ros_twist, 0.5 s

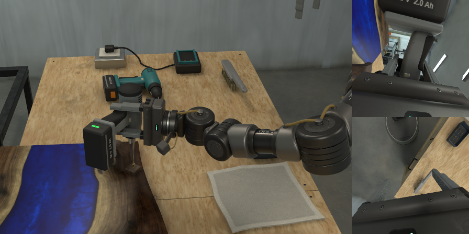R 383 47 341, 0 0 -100, 0 100 0, 110. L 519 771 222, 85 53 1, 1 -4 100, 59. Camera -240 1454 851, 54 -66 -52, -77 -64 0

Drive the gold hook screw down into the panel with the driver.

right_twist: {linear: {x: 0.000, y: 0.000, z: 0.000}, angular: {x: 0.00, y: 0.00, z: 0.00}}
right_gripper: {position: 0.110}
left_twist: {linear: {x: 0.000, y: 0.000, z: -0.009}, angular: {x: 0.00, y: 0.00, z: 0.00}}
left_gripper: {position: 0.049}
